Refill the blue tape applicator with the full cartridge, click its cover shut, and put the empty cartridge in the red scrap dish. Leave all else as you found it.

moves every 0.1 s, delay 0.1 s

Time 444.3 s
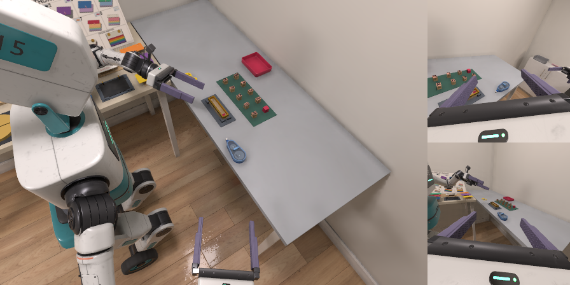C557 R510669294506517598600505493128e436686226 L489663407591523465476458412128e374676475

hold
R500498500 L500498500
R500492500e500492500 L500492500e500492500
R500485500e500484500 L500485500e500485500
R500479500e500480500 L500479500e500480500
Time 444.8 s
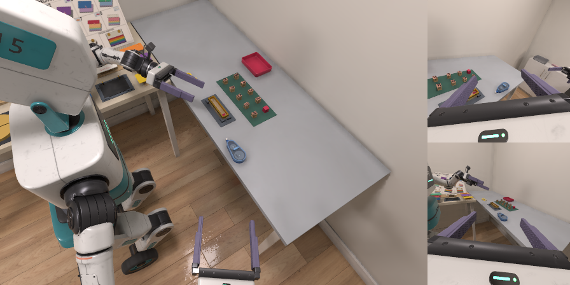C557 R510666294506517598600505493128e436683226 L489659407591523465476458412128e374673475

R500475500e501478500 L500475500e502477501
R500475500e501478500 L500475500e502477501
R500479500e500479500 L500479500e501479500
R500481500e500480500 L500480500e500480500
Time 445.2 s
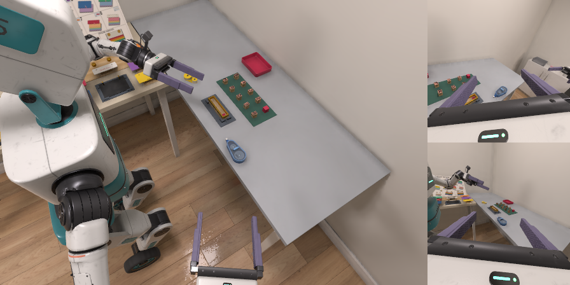C557 R510655294506517598600505493128e437673226 L489649407591523465476458412128e374663475

R500481500e500480500 L500481500e499480500
R500480500e500480500 L500480500e500480500
R500480500e500480500 L500480500e500480500
R500480500e500480500 L500480500e500480500
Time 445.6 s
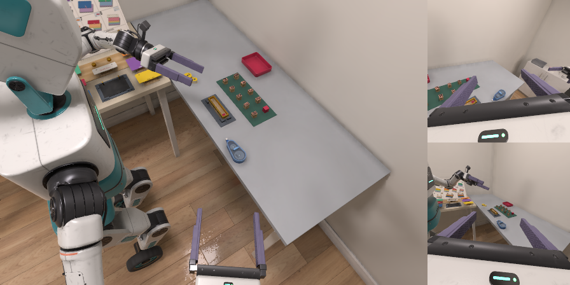C557 R510646294506517598600505493128e437664226 L489640407591523465476458412128e374654475

R500480500e500480500 L500480500e500480500
R500483500e499481501 L500483500e498482499
R500490500e498485501 L500490500e497486499
hold
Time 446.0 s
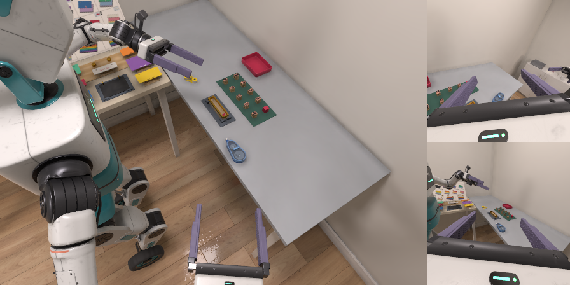C557 R510639294506517598600505493128e436656226 L489633407591523465476459412128e374646475

hold
hold
hold
hold
L500499500 B501500497
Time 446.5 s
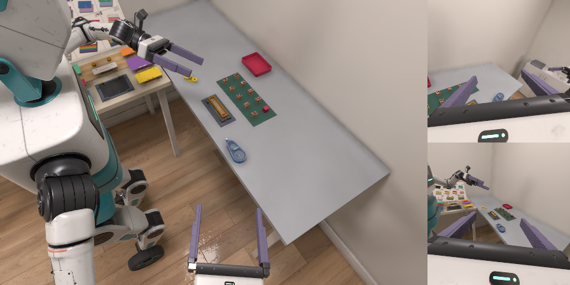C557 R510640294506517598600505493128e436656226 L489633407591523465476458412128e374646475

B504500487
B509500470
R500500499 L501500499 B514499454
B517499442
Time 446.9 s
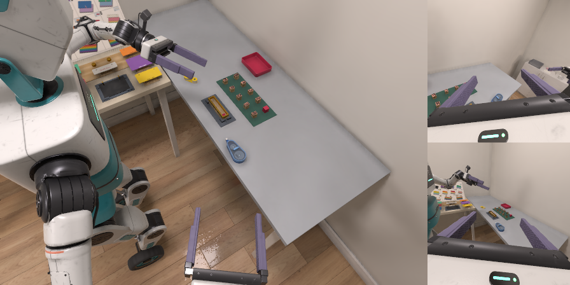C557 R509639288512517598599505487128e430656224 L495633402588523459471458414128e388646477

B519499436
L500500499 B520499435
R500500500 B519499440
B515499449
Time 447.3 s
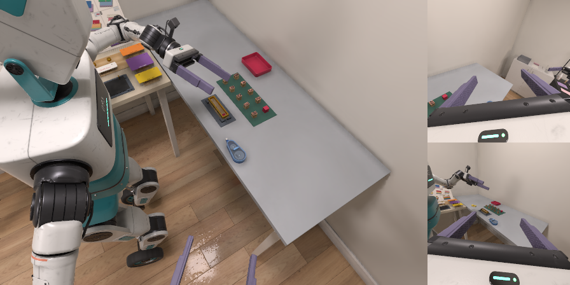C557 R504639268531517594595505468128e414656221 L512633383579523443455458421128e422647477

L500500501 B511500463
B506500480
R500499502 L499500502
R501499502
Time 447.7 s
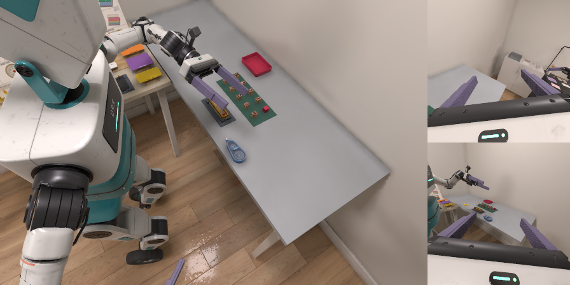C557 R500639259540517590591505459128e408656221 L520633373573523436448458426128e435646476

hold
hold
hold
hold
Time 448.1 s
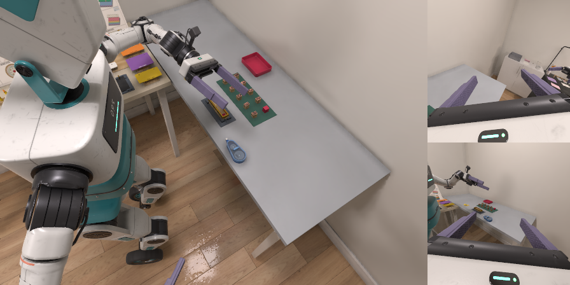C557 R501639260539517590591505459128e408656221 L519633373573523436448458425128e434646476

L501497500499500499500
L504492500498499497500
L506487501496499495500
L508482501495499494500e500500501
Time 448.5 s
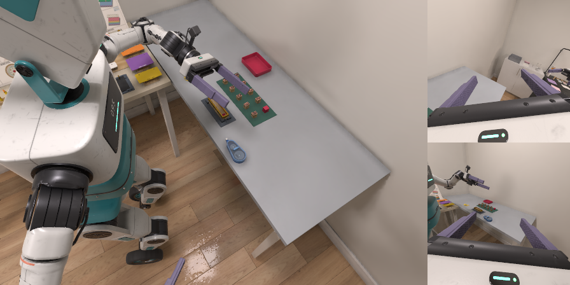C557 R501639260539517590591505459128e408656221 L521630373575518436447458426128e434647475

L509477502494498492500e502500499
L509472502492499489500e501504497
L507469501491500488500e501506497
L505465501491500486500e502506497
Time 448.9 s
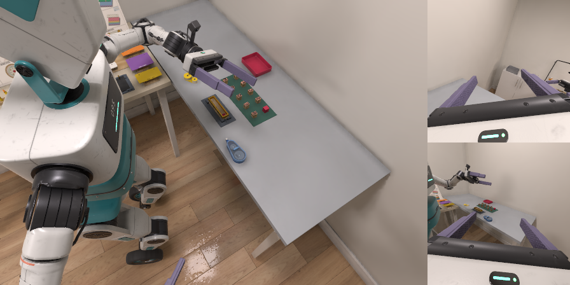C557 R501639260539517590591505459128e408656221 L524618374577499436441458431128e435648475

L502463500491501485500e502506497
L497464498492503484500e502507496
L492465497493505483500e501509496
L487468494494507482500e501510495
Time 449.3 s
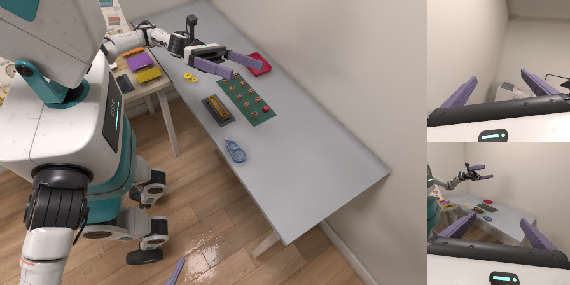C557 R501639260539517590591505459128e408656221 L523602373570474434429466438128e436650473

L482473491496509482500e502510494
L477481488499511482500e502511494
L474490485502512484500e502511494
L473501482506513486500e502510494
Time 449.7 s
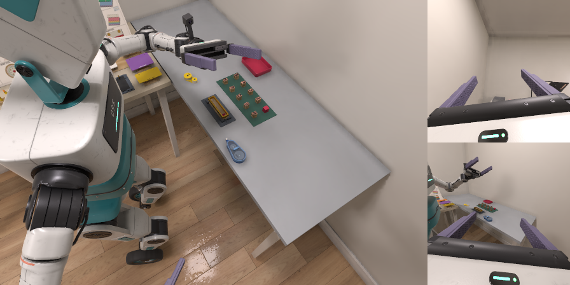C557 R501639260539517590591505459128e408656221 L514594368550456425414485452128e436655471

L474513479510513487500e502510494
L476526478513513489500e501510493
L479538479517512492500e501509494
L484548481520510496500e501509494
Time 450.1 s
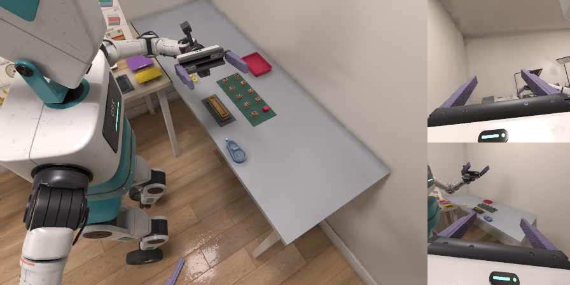C557 R501639260539517590591505459128e408656221 L502607358525469408405510471128e437659468

L490558485523509499500e501508494
L496566490525507502500e501507494
L502572497526503504500e501507494
L507574505527500506500e501507495
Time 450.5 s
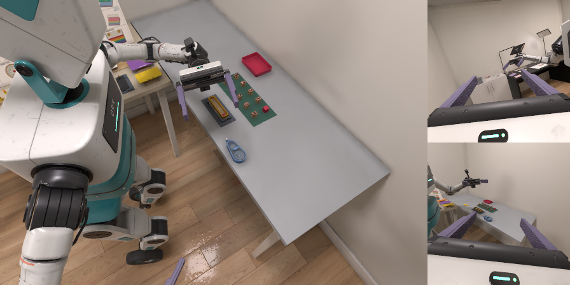C557 R501639260539517590591505459128e408656221 L501632354518500402403515482128e437663465

L511574513528498508500e501506495
L513572520527496510500e501506494
L514569526526493511500e501506495
L513564531525491511500e501506495
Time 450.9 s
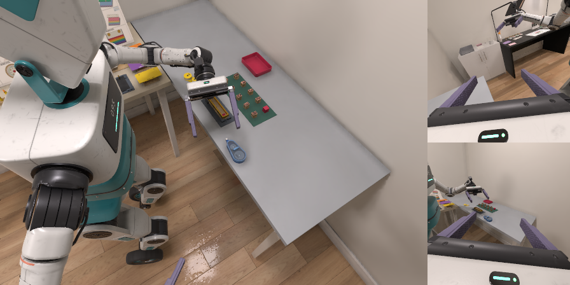C557 R501639260539517590591505459128e408656221 L506664362520541411402508481128e437667463

L513558534523490511500e500505495
L511551536521489510500e500504495
L509544536520488509500e500505496
L507537535517489508500e501504496
